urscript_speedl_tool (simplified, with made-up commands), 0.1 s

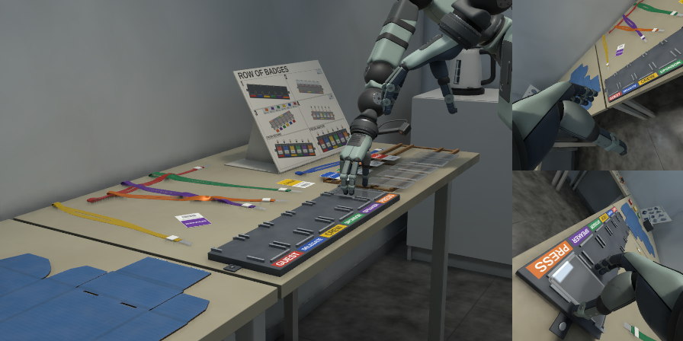R 220 394 1428, -1 100 0, -57 -1 -82, 69, tips 13 -2 105, 20 80 105, 5 80 105, -9 34 56. L 256 157 1029, 0 100 0, 98 0 -20, 81, tips 13 10 103, 18 -89 104, 3 -90 105, -11 -90 102. Base. Camera 427, 0 24 97, 100 2 0

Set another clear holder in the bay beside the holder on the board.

right: speedl(in_tool([-0.003, -0.086, -0.083, 0.00, 0.00, 0.00]), a=5)
right: rq_move(37)
right: set_thumb([0.000, 0.000, 0.000])
right: set_index([0.000, 0.000, 0.000])
right: set_middle([0.000, 0.000, 0.000])
right: set_ring([0.000, 0.000, 0.000])
left: speedl(in_tool([0.000, 0.000, 0.000, 0.00, 0.00, 0.00]), a=5)
left: rq_move(0)
left: set_thumb([0.000, 0.000, 0.000])
left: set_index([0.000, 0.000, 0.000])
left: set_middle([0.000, 0.000, 0.000])
left: set_ring([0.000, 0.000, 0.000])
set_base([0.000, 0.000, 0.00])
